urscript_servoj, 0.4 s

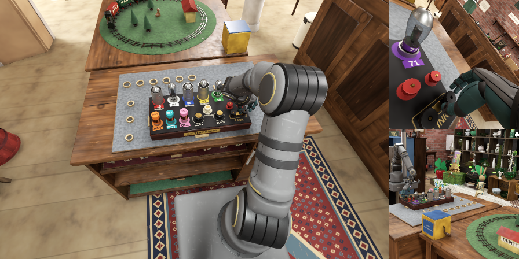R joints 21 33 16 107 111 -46 -63, 498 -146 91, 0 -2 -100, 31 -95 2, 33, tips 12 17 104, 17 62 105, 3 61 105. Torso joints 520. Base. Head -9 56. Camera 10 148 725, 55 -8 -83, -15 -99 0
servoj([0.3640, 0.5750, 0.2855, 1.8747, 1.9325, -0.7994, -1.1041])
rq_move(152)
set_thumb([0.012, 0.017, 0.104])
set_index([0.017, 0.062, 0.105])
set_middle([0.003, 0.061, 0.105])
set_torso([0.520])
set_base([0.000, 0.000, 0.0000])
set_head([-0.1502, 0.9803])

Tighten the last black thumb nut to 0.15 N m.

servoj([0.5899, 0.4550, 0.2500, 2.0601, 1.3163, -0.0386, -1.4457])
rq_move(151)
set_thumb([0.013, 0.016, 0.104])
